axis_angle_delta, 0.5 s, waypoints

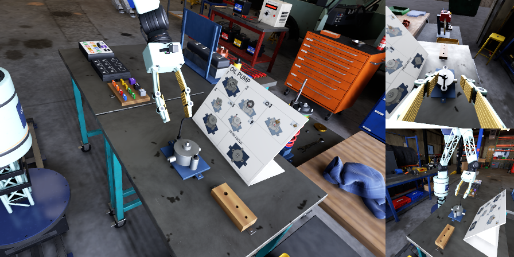R 593 -531 170, -6 -70 -71, -100 9 0, 76. Base. Camera 197 -1081 631, 53 60 -61, 81 -56 16

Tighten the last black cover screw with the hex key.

position: -0.1 -1.0 -0.1; rotation: -0.02 0.23 -0.97 0.7; gripper: 7.5
base: 0.0 0.0 0.0
